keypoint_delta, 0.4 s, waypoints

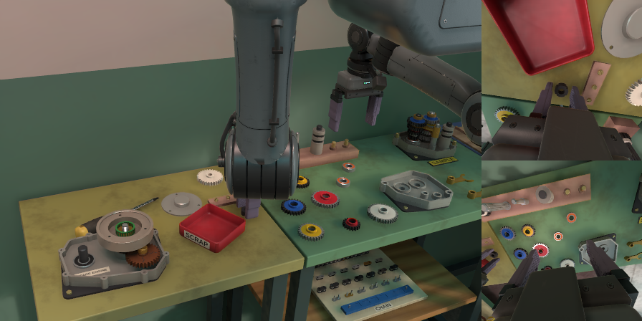R 293 526 1129, 0 100 0, 91 0 41, 94. L 51 665 959, 0 100 0, -41 0 91, 36. Base. Camera 682, 3 50 87, 100 -5 0

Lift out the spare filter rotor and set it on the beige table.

R500500500 L482445487499500524501500477 B500500500
